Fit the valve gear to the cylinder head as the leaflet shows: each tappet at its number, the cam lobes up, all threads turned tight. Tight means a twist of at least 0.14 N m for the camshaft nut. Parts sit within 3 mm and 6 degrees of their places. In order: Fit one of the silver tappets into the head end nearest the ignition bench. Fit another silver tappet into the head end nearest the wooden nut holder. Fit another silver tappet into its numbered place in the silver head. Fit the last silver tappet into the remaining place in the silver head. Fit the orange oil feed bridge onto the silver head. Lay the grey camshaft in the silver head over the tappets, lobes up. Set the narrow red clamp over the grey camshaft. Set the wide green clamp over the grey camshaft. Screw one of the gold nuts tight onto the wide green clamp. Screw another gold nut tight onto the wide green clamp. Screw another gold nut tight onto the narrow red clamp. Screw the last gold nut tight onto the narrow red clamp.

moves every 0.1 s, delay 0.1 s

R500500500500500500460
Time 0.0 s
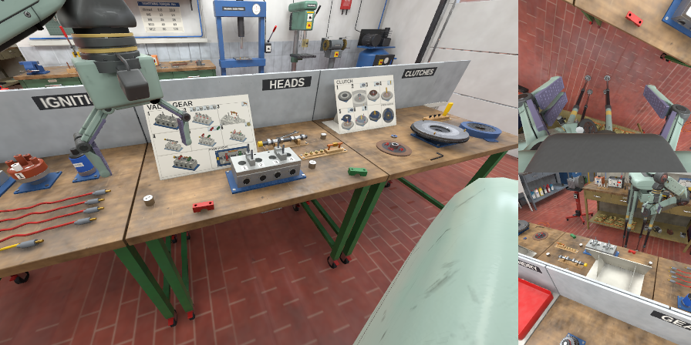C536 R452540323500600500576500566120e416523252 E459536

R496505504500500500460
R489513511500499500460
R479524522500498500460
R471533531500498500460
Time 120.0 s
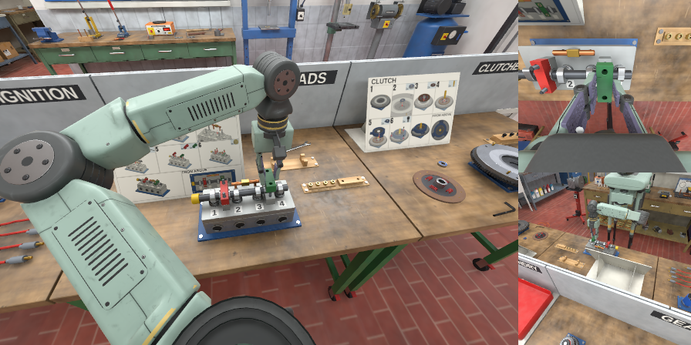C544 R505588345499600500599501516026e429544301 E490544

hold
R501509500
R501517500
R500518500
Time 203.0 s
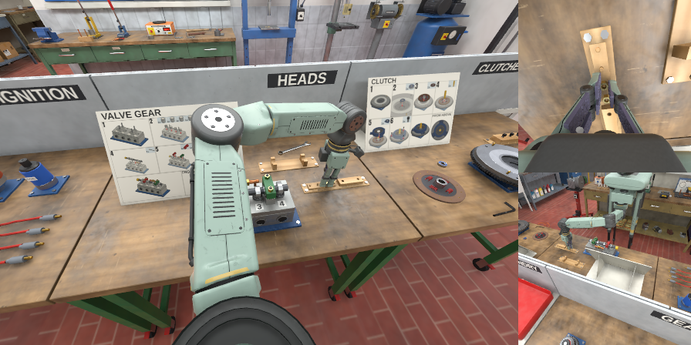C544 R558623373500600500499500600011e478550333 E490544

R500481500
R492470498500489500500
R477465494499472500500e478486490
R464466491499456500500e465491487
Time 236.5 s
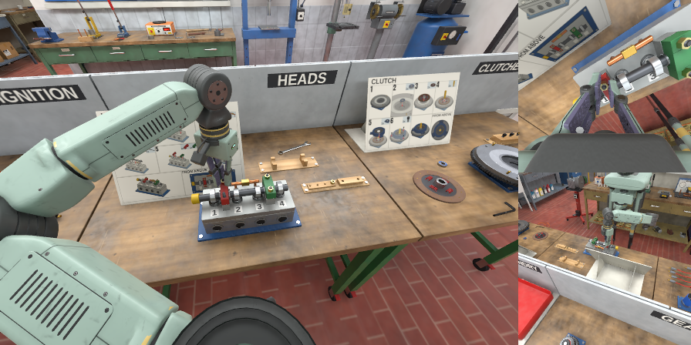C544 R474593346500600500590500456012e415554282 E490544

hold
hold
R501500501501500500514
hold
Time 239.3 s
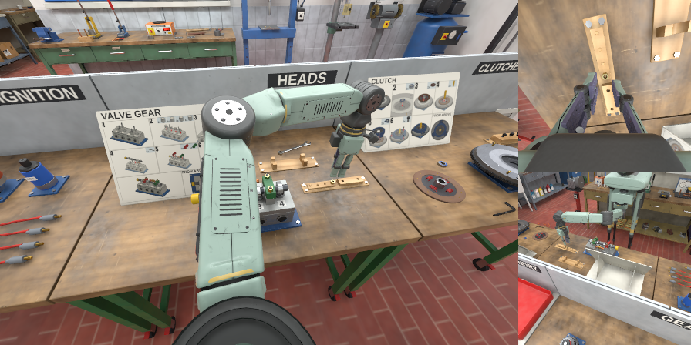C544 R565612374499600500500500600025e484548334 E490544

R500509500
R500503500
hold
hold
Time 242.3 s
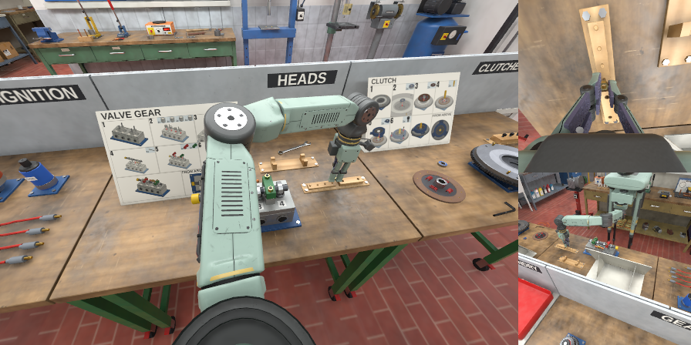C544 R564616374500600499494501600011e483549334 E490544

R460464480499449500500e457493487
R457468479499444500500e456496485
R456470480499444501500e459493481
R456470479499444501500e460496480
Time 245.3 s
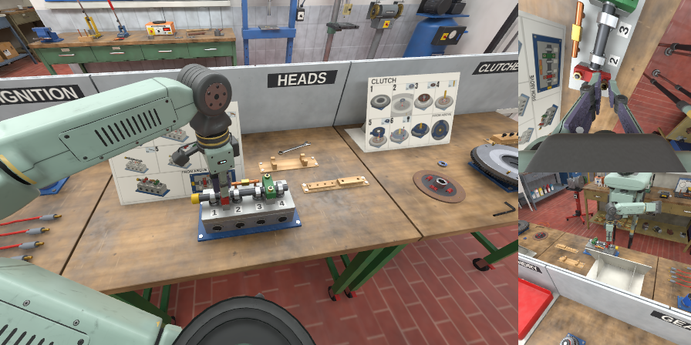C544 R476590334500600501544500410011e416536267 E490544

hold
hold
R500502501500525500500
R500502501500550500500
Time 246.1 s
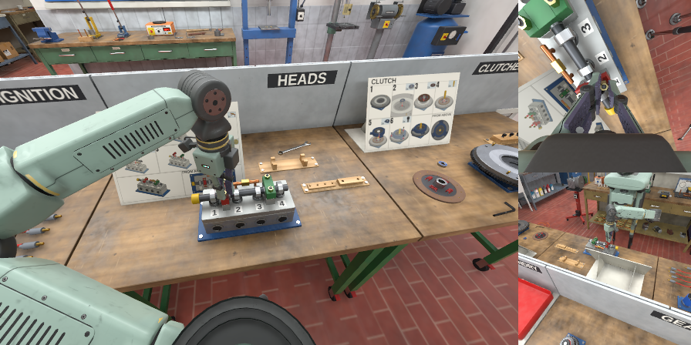C544 R475592334500600500457500410011e413548271 E490544

R500502502500563500500e500502502
R500502502500563500500e500501501
R500502502500562500500e500503503
R501502502500562500500e500501502
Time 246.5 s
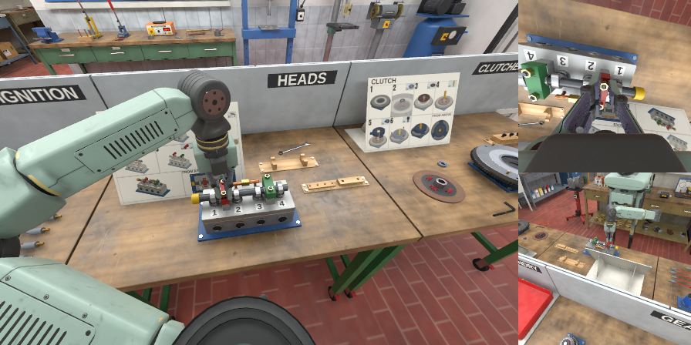C544 R475592334500600500402500478011e412549272 E490544

R501501502500562500500e501496500
R501501502500563500500e500500501
R501501501500562500500e500501501
R501501501500562500500e500502502
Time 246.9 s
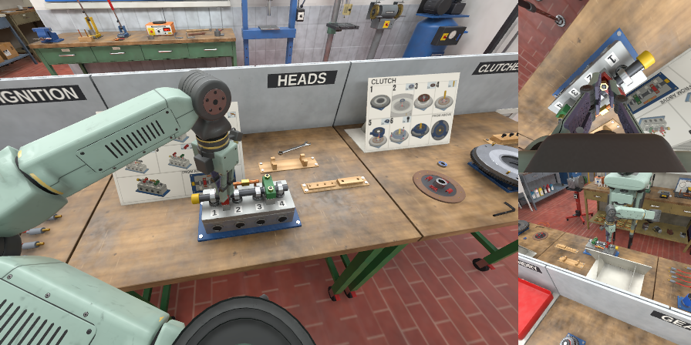C544 R475592335500600500422500562011e413549272 E490544

R501501501500563500500e500501502
R501501501500563500500e500500501
R501501501500563500500e500501501
R501501501500562500500e501498500
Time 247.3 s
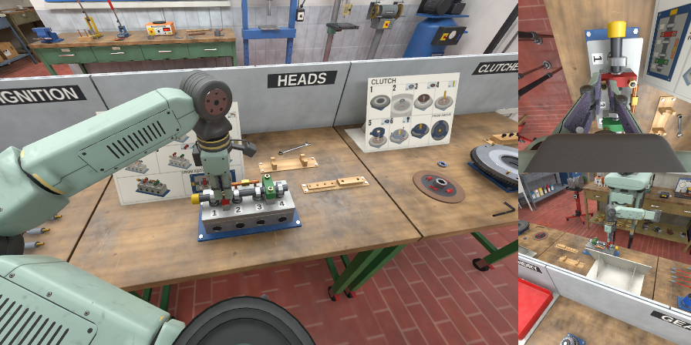C544 R476592335500600500500500600011e413549273 E490544

R501501501500562500500e501498500
R501501501500562500500e500501501
R501501500500563500500e500500500
R501501500500563500500e500503502
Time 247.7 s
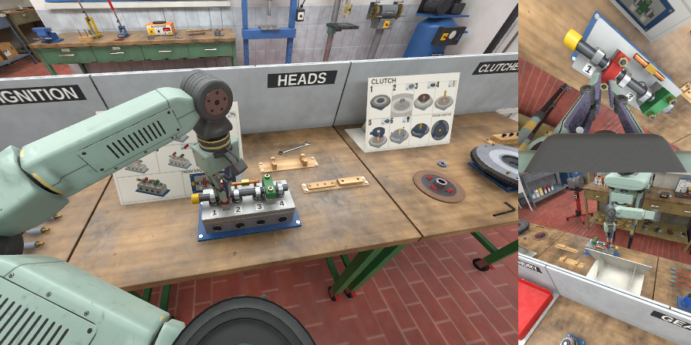C544 R476592335500600500585500553011e413549273 E490544

R500501500499562500500e500501501
R500501500500562500500e500507504
R500501500500562500500
R500501501500558500500
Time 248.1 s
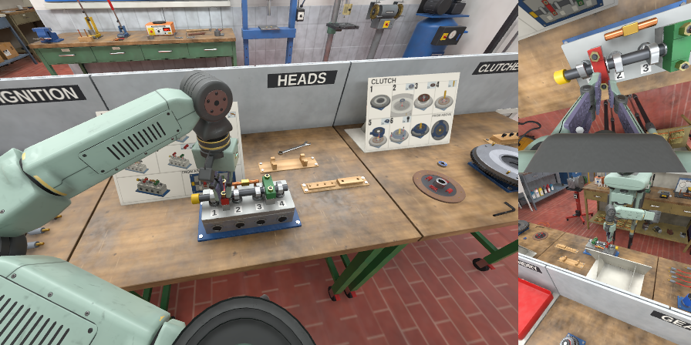C544 R476592334500600500594500467011e412553274 E490544

R500501501500537500500
R500501501500515500500
hold
hold
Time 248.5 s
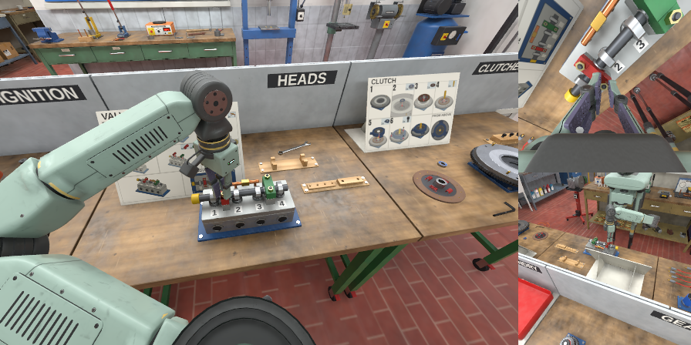C544 R476592334500600500578500438011e412557277 E490544

R500501501500475500510
R501501501500450500500e502475489
R500500501500439500500
R500499501500438500500
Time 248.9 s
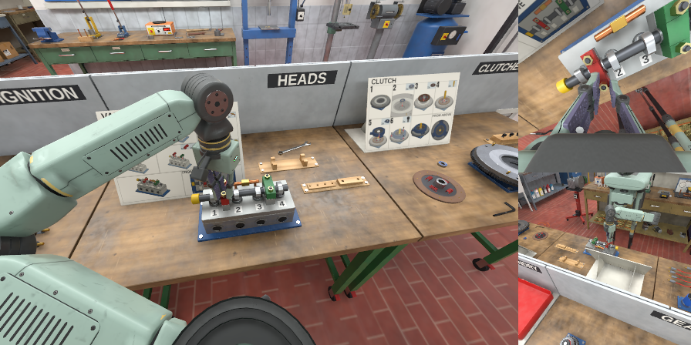C544 R476592334499600500600501490022e413549273 E490544

R500499501500439500500
R500500501501439500500
R499500500501437500500e504485492
R499499500500438500500e500500499
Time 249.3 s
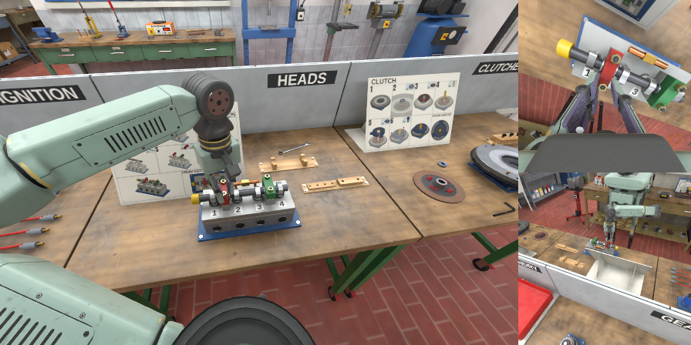C544 R476592335499600500577501563021e415541270 E490544

R499500500500439500500e500499499
R500500500500439500500e500499499
R500500500500437500500e499502500
R500500500500437500500e499503500
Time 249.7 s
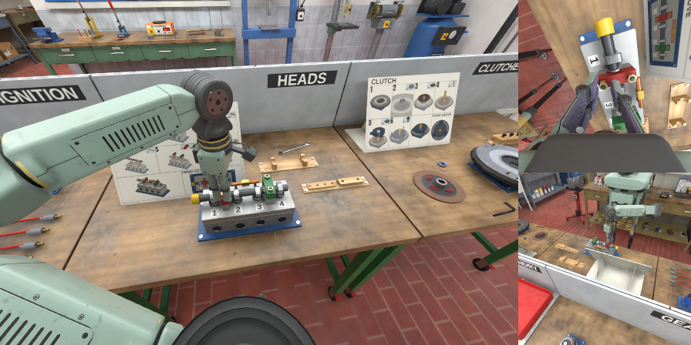C544 R476592335500600499499501600021e415540269 E490544

R499500500500439500500e500500499
R499499499500438500500e499500498
R500500499500438500500e500498497
R500500500500438500500e500500499
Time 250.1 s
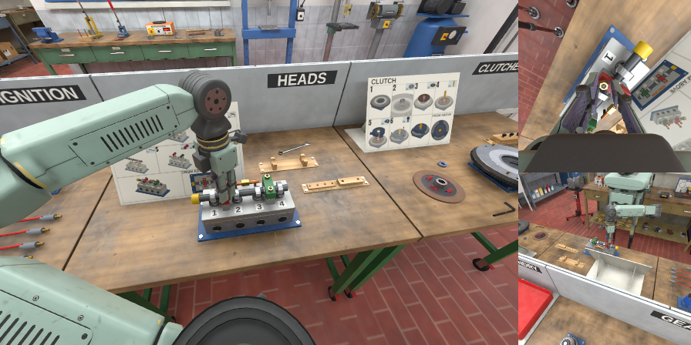C544 R475592335500600499421501561021e415540269 E490544

R500500500500439500500e498504500
R500500500500439500500e500498498
R500500499500438500500e500499498
R500500499500438501500e500500500
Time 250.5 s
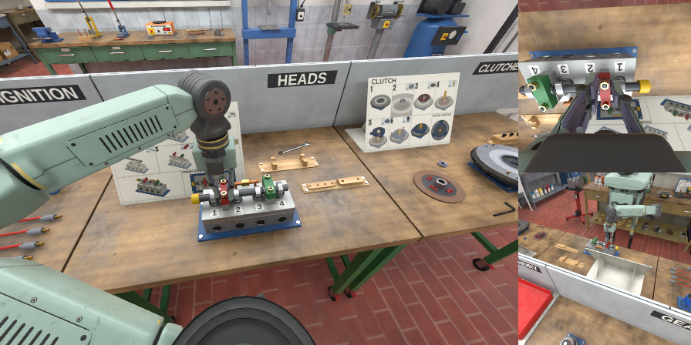C544 R475592335501600500403501476021e415540268 E490544

R500500499500439500500e500499499
R500500500500439500500e500499499
R500500500500439500500e501498499
R501500500500439500500e502495499
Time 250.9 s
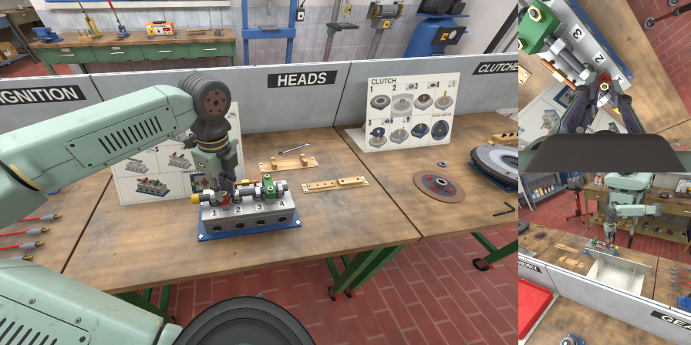C544 R475592334500600500458501409021e415540268 E490544

R501500500500439500500e503492498
R501500500500442500500e502493498
R500500500500464500500
R500500500500485500500
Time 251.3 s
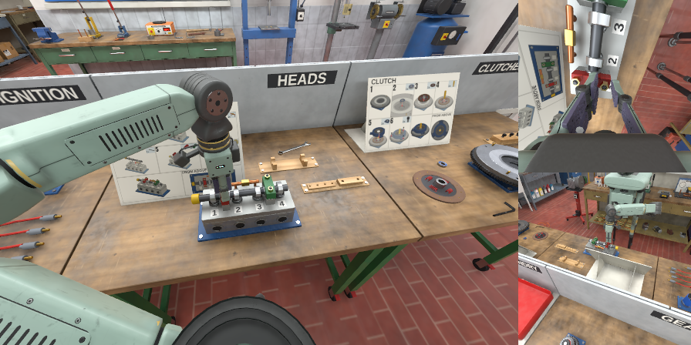C544 R476592334500600500539500408021e416537267 E490544

R500500500
hold
R500500500500501500479
R500500500500504500500
R500500500500511500500
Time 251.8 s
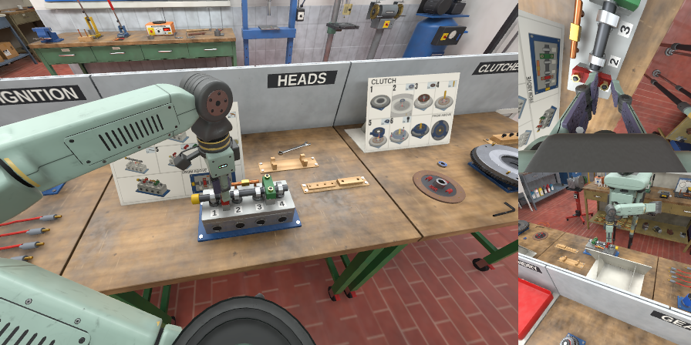C544 R476592334500600500543500410021e416536267 E490544

R500500500500530500500e494519507
R499500500500549500500
R499500501500559500500
R499500501500561500500
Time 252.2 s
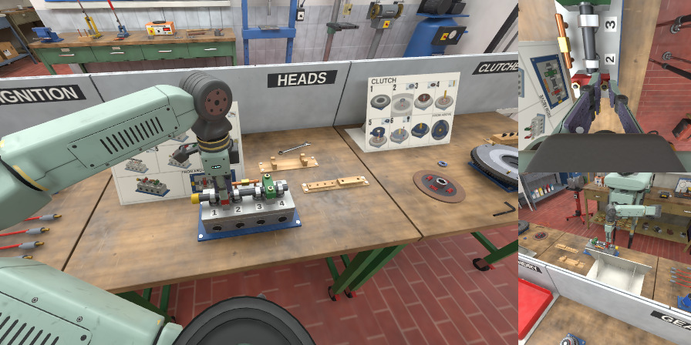C544 R476592334500600500504500400012e414543269 E490544

R499500501500560500500e497513506
R499500501500562500500e500498499
R500500502501562500500e500499500
R500500502500560500500e500499500
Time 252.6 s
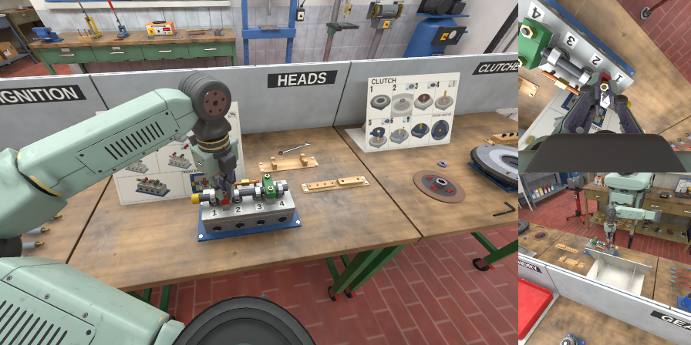C544 R475592334500600500425500434012e412549272 E490544

R500500502500562500500e500501501
R500500502500562500500e500502502
R500500502501561499500e500500500
R501500502501561499500e501498500
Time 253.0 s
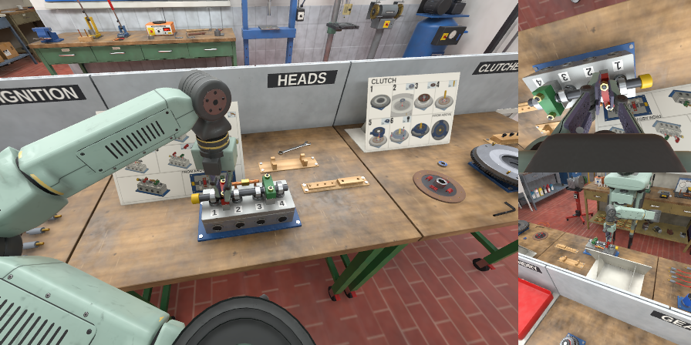C544 R475592334500600499401500516012e412549273 E490544

R501500502500561500500e500498500
R501500502500562500500e501498501
R501500502500561499500e500502502
R501500502500560499500e500499500
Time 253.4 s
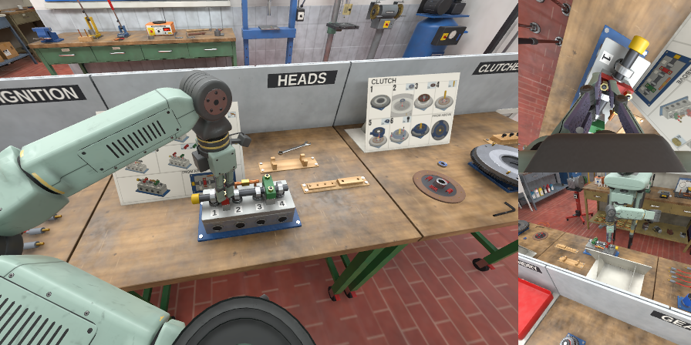C544 R475592334500600499450501587012e413549273 E490544

R502500501500560499500e500502502
R502500501501562500500e500500500
R502500501500562499500e501496499
R501500501500562499500e500500500
